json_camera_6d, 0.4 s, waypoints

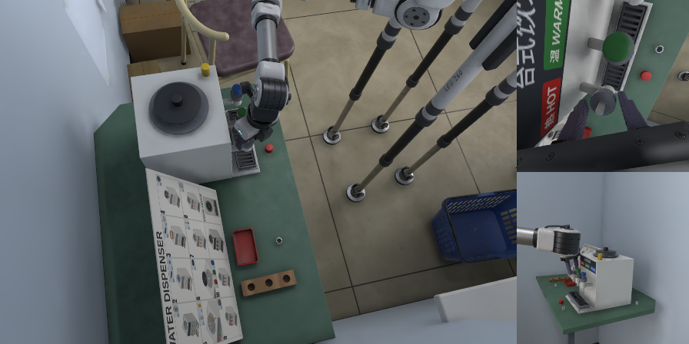R -29 -86 1046, -25 37 89, 75 -51 42, 47. Base. Camera 1121, 5 -35 -94
{"arm": {"position": [-0.029, -0.086, 1.046], "rotation": [-0.614, -0.775, 0.151, 0.749, -0.510, 0.424], "gripper": 0.047}, "base": [0.000, 0.000, 0.000]}

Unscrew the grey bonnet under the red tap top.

{"arm": {"position": [-0.029, -0.086, 1.047], "rotation": [0.215, -0.881, 0.421, 0.946, 0.296, 0.136], "gripper": 0.047}, "base": [0.000, 0.000, 0.000]}
